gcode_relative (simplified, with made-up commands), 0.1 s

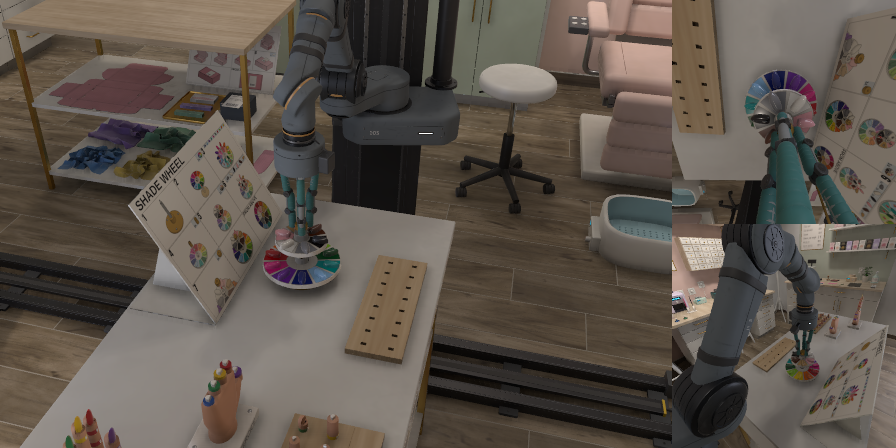R 543 -196 141, 0 0 -100, 56 -83 0, 25. Base. Camera 1769 -139 985, -82 1 -57, 1 100 1

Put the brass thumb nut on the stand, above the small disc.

G91 G1 X0.0 Y0.0 Z0.0 A0.0 B0.0 C-11.6 S0.5
